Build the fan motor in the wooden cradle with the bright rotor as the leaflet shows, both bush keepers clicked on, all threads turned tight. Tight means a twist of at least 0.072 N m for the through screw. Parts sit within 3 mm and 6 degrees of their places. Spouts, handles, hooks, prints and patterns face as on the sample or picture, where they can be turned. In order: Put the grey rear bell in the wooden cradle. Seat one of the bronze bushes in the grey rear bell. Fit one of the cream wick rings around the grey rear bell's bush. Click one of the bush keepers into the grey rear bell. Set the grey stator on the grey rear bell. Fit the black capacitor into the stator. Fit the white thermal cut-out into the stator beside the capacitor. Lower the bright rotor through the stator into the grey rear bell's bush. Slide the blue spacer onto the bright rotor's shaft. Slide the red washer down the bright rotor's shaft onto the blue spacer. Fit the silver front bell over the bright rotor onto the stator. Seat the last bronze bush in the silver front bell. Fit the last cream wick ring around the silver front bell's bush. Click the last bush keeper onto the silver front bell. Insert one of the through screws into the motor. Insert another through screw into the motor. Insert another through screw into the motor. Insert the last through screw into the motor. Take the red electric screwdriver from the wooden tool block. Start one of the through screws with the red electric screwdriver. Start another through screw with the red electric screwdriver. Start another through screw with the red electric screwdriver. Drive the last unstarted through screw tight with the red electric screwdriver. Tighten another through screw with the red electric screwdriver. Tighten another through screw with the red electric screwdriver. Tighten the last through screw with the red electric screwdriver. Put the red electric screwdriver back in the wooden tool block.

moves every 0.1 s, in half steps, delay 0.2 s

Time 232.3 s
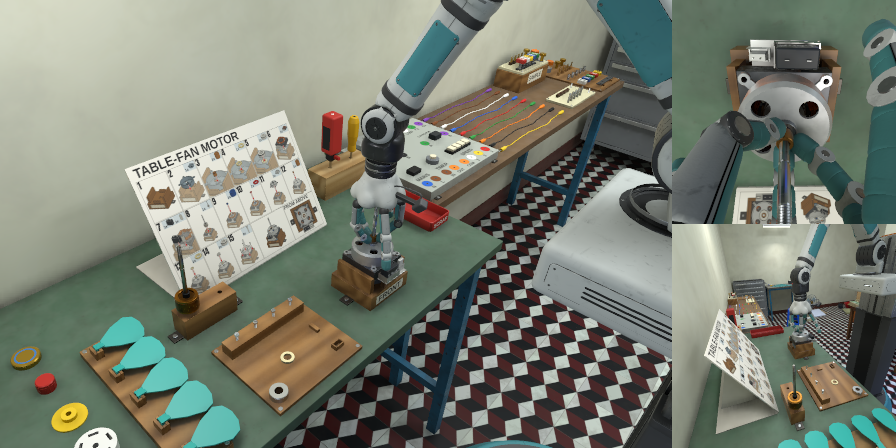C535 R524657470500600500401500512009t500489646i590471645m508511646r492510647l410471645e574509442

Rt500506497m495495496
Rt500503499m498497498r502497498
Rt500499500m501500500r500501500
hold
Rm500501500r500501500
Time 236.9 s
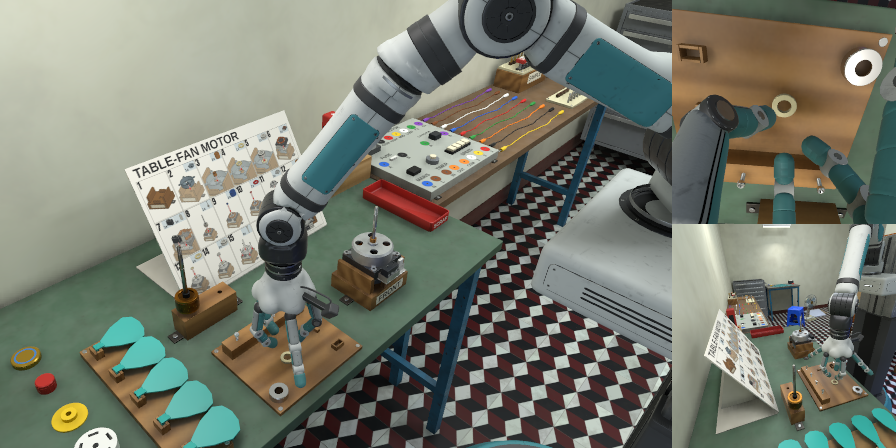C535 R483674416500600500400500502032t500476647i611464631m514519647r486520646l387463629e548532414

R507536497
R504528500
R502520501
hold
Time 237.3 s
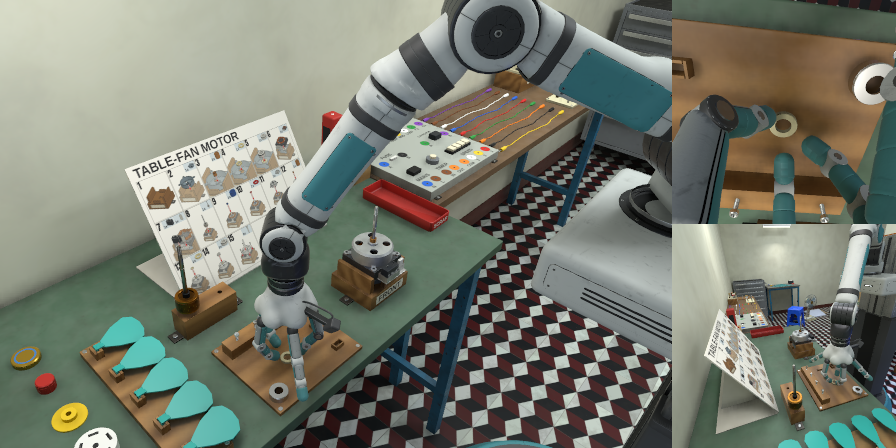C535 R484682415500600500400500502032t500476647i611464631m514519647r486520646l387463629e545537413

hold
hold
Rt500503500m498497500r501498500
Rt500505500m497496500r502497500
hold
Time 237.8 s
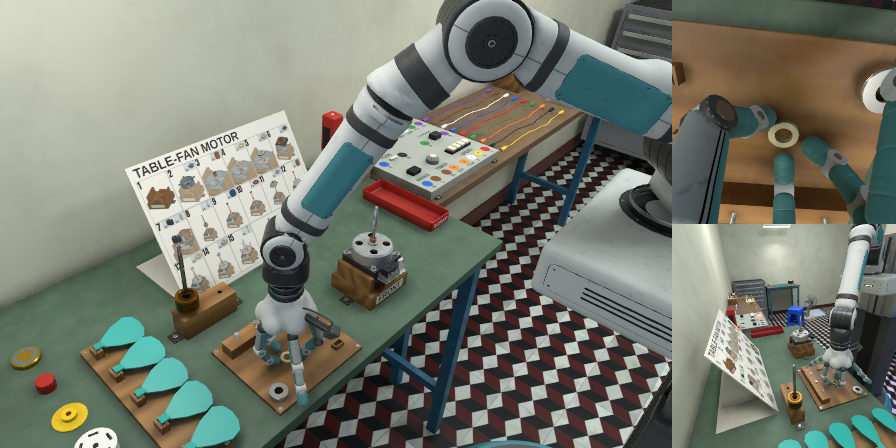C535 R484684415500600500400500502032t500476646i611464631m514519646r486520646l387463629e545539414

R503500499t500505500m497496500r502497500
Rt500505500m497496500r502496500
Rt500505500m497496500r502497500
Rt500500499m500499500r503496500
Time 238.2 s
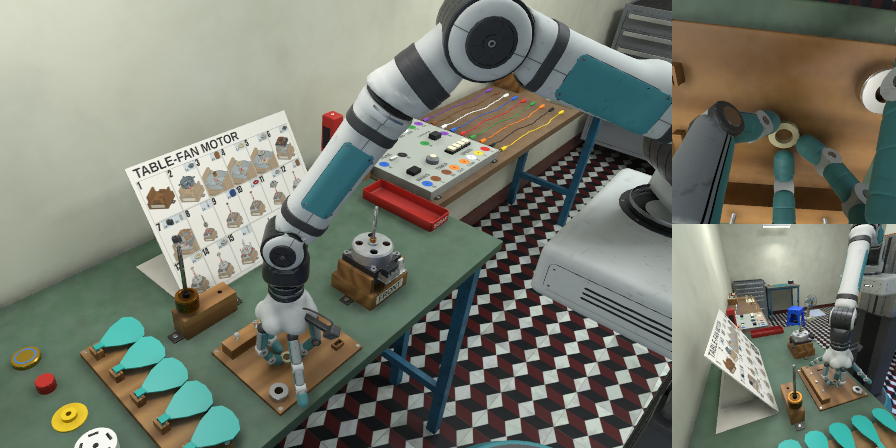C535 R484684415500600500400500502022t500482647i611464631m511515647r488517646l387463629e545539414

Rt500502499m499498499r501499500
Rt500506497i500500499m497495497r503496498l503501502
Ri499500501r502497498l504501504
Rt500507497i498501502l506502505
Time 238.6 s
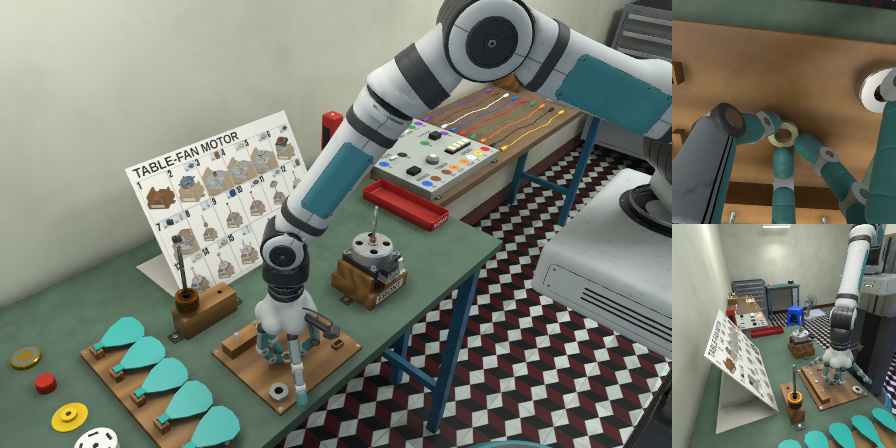C535 R483684415500600500400500502019t500482647i611464631m510513647r489514647l387464629e545539413

Rr502497498
Rt500505498
Ri499500501l503501502
hold
R504500500
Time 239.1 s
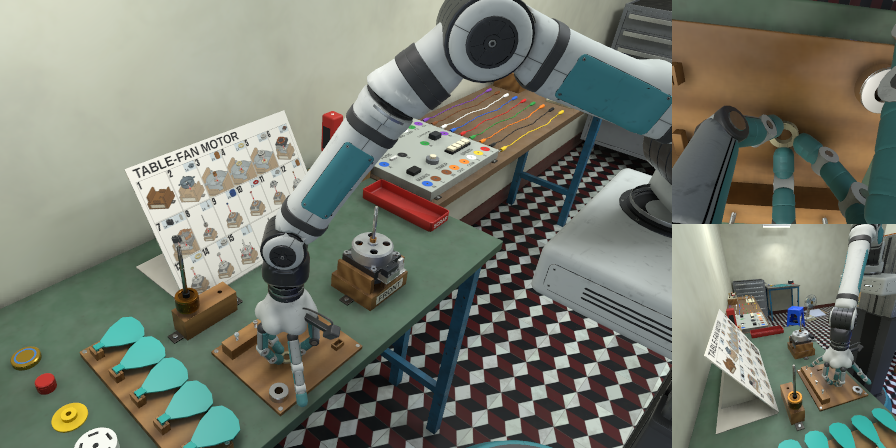C535 R484684415500600500400500502016t500486646i609465633m510513647r490514646l393466634e545539413

R504496500
R505488503t500503498m497497498r502497498l502500501
R508476507t500504498i499501501m497496498r503497499l503501502
R517460522t500505497i498501502m496496497r503497498l503501503
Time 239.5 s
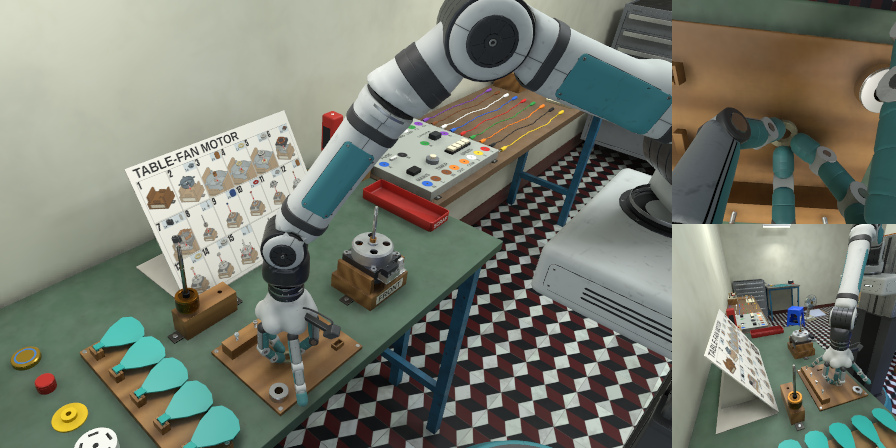C535 R484684415500600500400500502011t500488645i608465633m508510645r491512645l395466636e545539413

R531446542500502500500t500506497m496495497r503496498l503501502
R544436559t500507496i498501502r504496497l503501503
R552430566500504500500i498501502m495494496r504495497l504501502
R554428570t500508495i498501502m495493495r505494496l504501502
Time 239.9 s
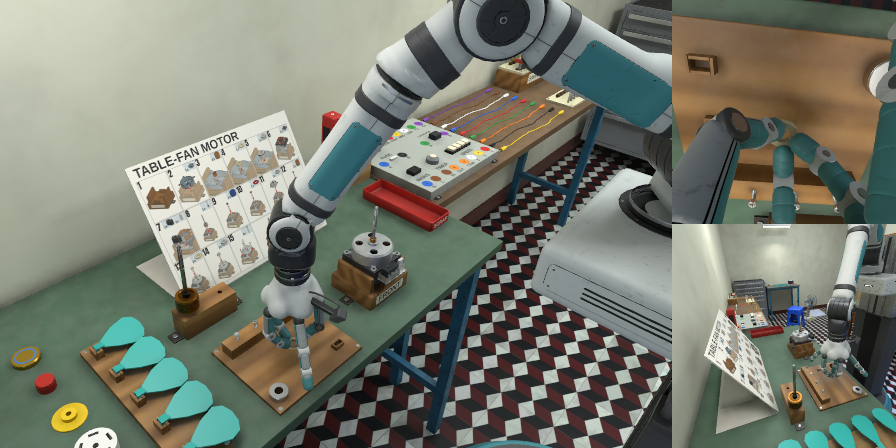C535 R487676419500600500400500503011t500488645i607465635m508510645r491512645l398467638e548532416

R555430572501504498500t500509495i498500502m494493495l502501501
R555430572501504498500t500510494m494492494r506493495l503501502
R553430571501504498500i498500501m493491494l503501502
R554428570501504498500t500511493i498501501m493491493r506492494l505501503
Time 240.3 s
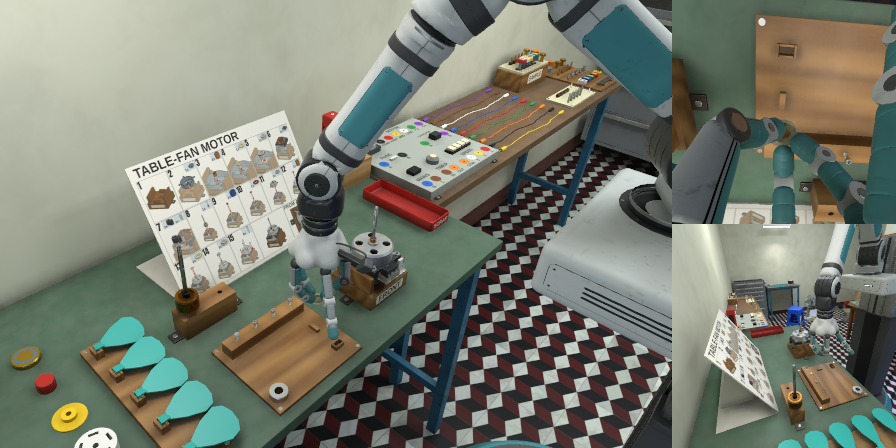C535 R498662434500600499400500505011t500488645i605466637m508510645r491512645l403468641e559517424

R554428570500504500500t500512492m492490493r507491493l504501502
R553430571500504500500t500513491i501500500m492490492l504501502
R555430572501504498500
R553432571501504498500t500513492i502499498l503501501
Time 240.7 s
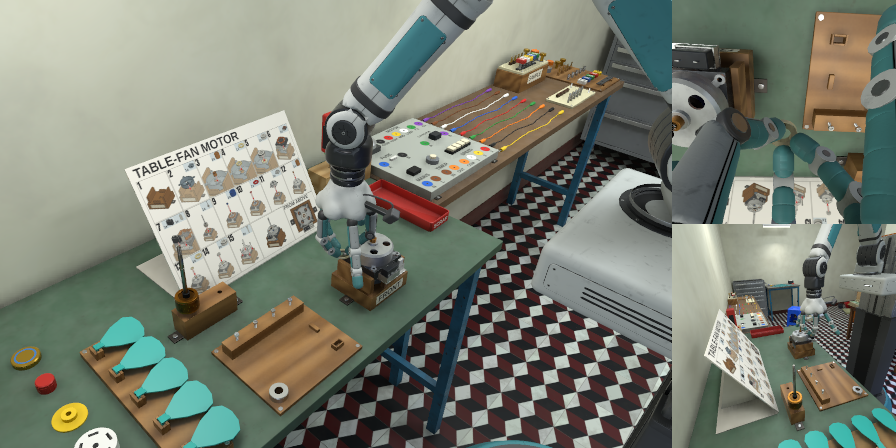C535 R509647449500600500400500508011t500488645i598468641m508510645r491512645l406469643e572506429

R554436570500504500500
R545458557500504500500i498501501l502501501
R530496536i495502503
R513516517
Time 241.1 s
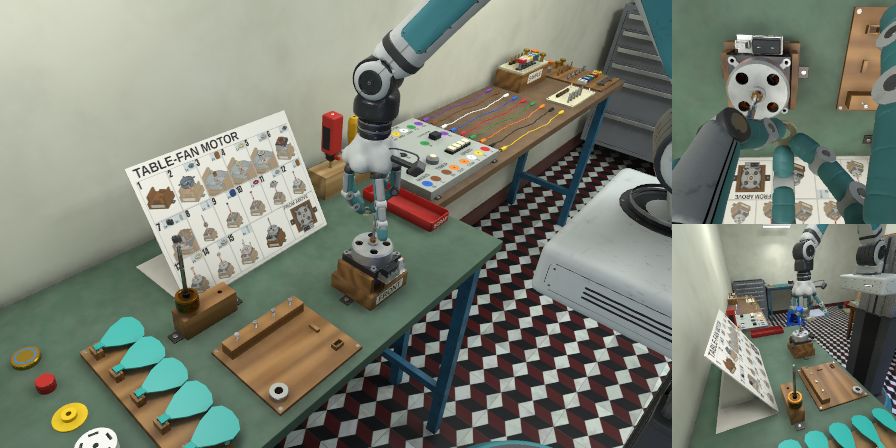C535 R520632465499600499401499511011t500488645i599468640m508510645r491512645l410470644e585498432

R504512505i495501503
hold
Ri497501501
hold
